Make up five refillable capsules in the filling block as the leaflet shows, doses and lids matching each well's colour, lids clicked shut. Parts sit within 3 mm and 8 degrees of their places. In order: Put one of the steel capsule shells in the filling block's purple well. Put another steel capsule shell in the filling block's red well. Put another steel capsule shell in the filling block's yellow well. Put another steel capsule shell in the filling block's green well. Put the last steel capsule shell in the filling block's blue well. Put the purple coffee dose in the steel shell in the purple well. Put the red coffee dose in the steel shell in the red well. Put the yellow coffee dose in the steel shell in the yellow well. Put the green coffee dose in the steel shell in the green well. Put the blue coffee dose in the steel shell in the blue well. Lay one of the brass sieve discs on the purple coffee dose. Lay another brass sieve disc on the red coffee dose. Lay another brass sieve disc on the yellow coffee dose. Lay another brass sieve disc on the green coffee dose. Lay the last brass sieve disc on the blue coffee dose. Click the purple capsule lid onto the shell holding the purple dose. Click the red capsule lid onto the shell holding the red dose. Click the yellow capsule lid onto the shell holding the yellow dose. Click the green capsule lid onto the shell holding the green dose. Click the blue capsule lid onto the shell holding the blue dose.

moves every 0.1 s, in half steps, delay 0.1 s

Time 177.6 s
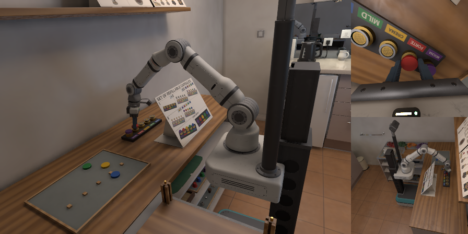C523 R427643551488599499509500400040e500533512

R500522500
R500528500
R500534500
hold
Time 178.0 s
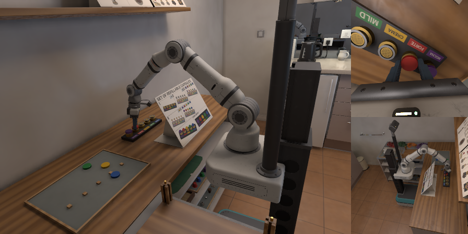C523 R427644551487599499509500400040e500534513

R502532499
hold
hold
hold
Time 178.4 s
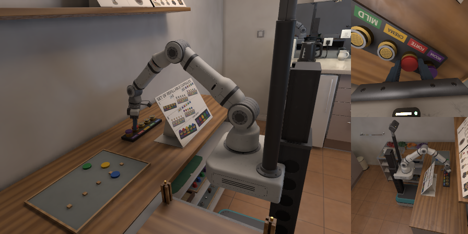C523 R427645551486599499509500400040e499534513

R502510499
R502496499500500496510
R502494499501500497507
hold
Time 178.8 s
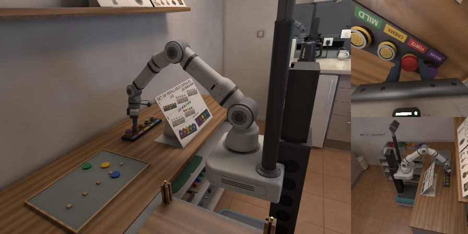C523 R427645551488599499509500400044e500534513

hold
R500496500
R500482500
R499466494
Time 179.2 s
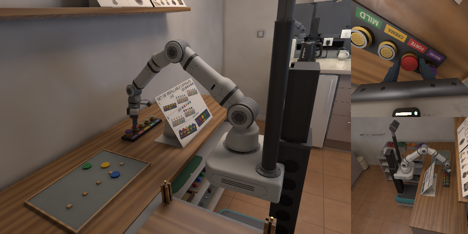C523 R427644551488599499509500400046e500533512

R493464472
R486474445499500498508
R477486420500500496500
R474494403
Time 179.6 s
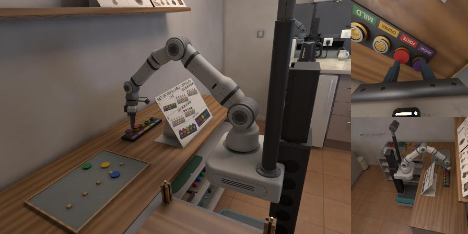C523 R425638544488599499509500400048e501530508

R470498396500502496500
R469498395500502496500
R469500395500500496500
R471502394500500496500
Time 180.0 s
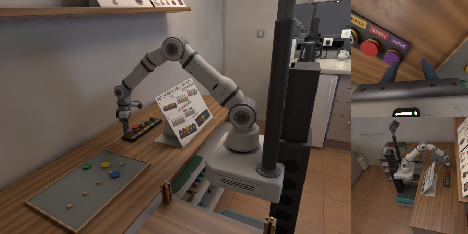C523 R419637524491600500508500400054e498528499

R471500394500500496500
R471500394500500496500
R469500395500500496500
R471500394500500496500
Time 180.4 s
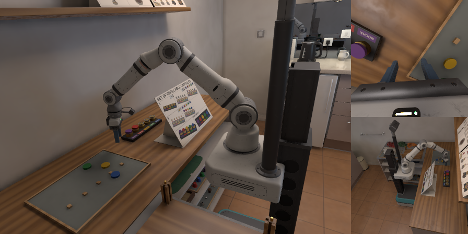C523 R414638505494600500508501400054e494529488

R469502395498500496500
R472504395498502496500
R473508402500502496500
R477514413500500496500
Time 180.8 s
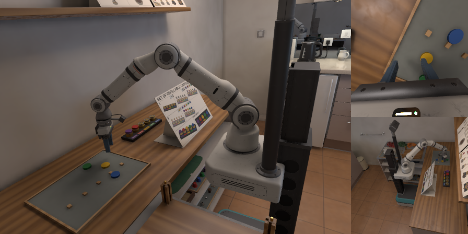C523 R407638481497600500507500400054e490532478

R482522437
R490526462499500498500
R495516482
hold
